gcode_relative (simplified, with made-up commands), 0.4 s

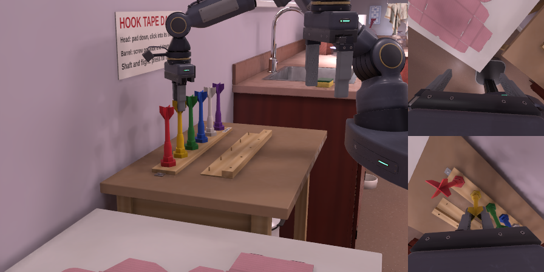R 612 -287 1000, 0 0 -100, 25 -97 0, 21. L 431 270 1140, 0 0 -100, 0 -100 0, 110. Camera 781 1034 1266, -17 -95 -26, -98 18 0

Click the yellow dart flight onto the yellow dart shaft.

T1 G91 G1 X-0.3 Y-0.1 Z0.9 A0.0 B0.0 C0.0 S37.9
T2 G91 G1 X-0.4 Y-0.1 Z0.2
